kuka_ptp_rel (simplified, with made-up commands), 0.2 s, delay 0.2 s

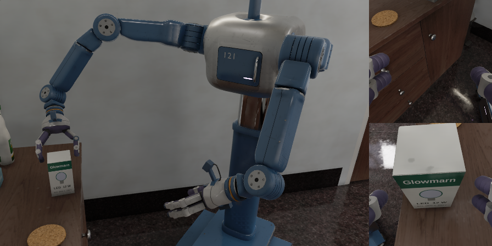R joints 108 51 66 46 -55 -43, 586 -459 104, 49 59 -64, 77 -64 0, 96, tips 0 -57 146, 12 56 147, -12 55 147. L joints 106 2 70 70 -64 -59, 624 46 144, 3 -85 -53, -99 3 -11, 90, tips 0 54 146, 12 -53 147, -12 -53 147. Torso joints 802. Camera 1254 378 677, -81 -43 -40, -49 87 4

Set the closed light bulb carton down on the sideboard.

R: PTP_REL {A1 5.94, A2 4.00, A3 1.19, A4 -8.37, A5 0.19, A6 4.78}
R: GRIP(96.4)
L: PTP_REL {A1 -0.13, A2 -0.07, A3 -0.27, A4 -0.04, A5 -0.02, A6 0.20}
L: GRIP(90.6)
